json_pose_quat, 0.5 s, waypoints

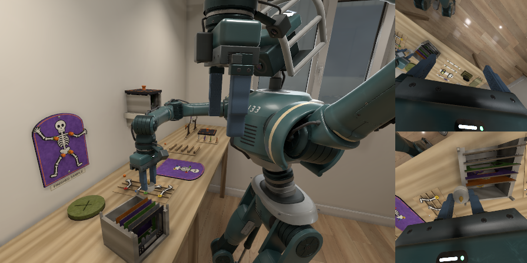R 450 14 167, -1 0 -100, 57 82 0, 34. L 292 337 474, 0 0 -100, 0 100 0, 110. Base. Camera 370 621 537, -13 -95 -29, -99 13 3
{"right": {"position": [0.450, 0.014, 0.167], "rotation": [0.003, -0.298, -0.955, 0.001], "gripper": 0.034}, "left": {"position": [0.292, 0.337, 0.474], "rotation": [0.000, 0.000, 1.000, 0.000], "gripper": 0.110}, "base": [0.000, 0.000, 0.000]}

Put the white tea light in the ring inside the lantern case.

{"right": {"position": [0.516, 0.055, 0.160], "rotation": [-0.002, -0.343, -0.939, -0.001], "gripper": 0.000}, "left": {"position": [0.292, 0.337, 0.475]}}
